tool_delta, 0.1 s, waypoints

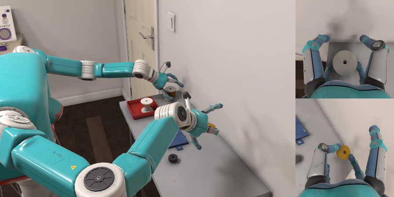R 180 543 729, 62 58 53, 63 2 -77, 29, tips 0 -21 123, 76 0 122, 0 21 122, -76 0 122. L 105 660 1213, 74 63 24, 65 -55 -53, 94, tips 0 54 123, 54 0 123, 0 -54 123, -54 0 123. Base. Camera 711, -2 51 86, 100 4 0

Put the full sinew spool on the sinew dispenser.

R499500500500499500486t500516492i500500500m500477488r500500500 L500500500500500501494t500500500i500500500m500510500r510500500 B500500500
